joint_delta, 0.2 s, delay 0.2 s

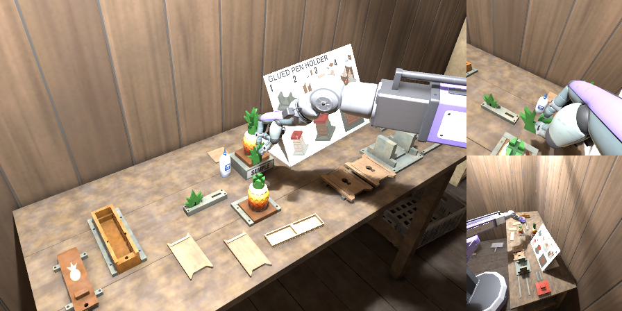R joints -49 87 72 -6 -46 40, 496 530 189, -10 33 -94, 95 31 0, 0, tips 17 46 121, 17 61 122, 6 37 82, -8 28 64, -17 31 57. Torso joints 697. Base. Camera -199 818 756, 75 -23 -62, -29 -96 -1

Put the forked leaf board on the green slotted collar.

R516488465521509474500t502520490i503481494m501498498r500500499l501500501
